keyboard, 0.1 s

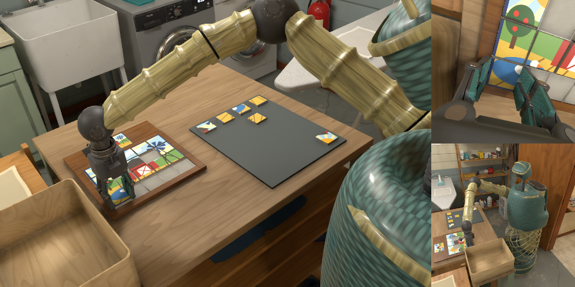R -326 757 820, 0 100 0, 79 0 61, 50. Base. Camera 794, -5 59 80, 100 8 0

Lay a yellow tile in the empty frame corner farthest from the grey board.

> f1 x4
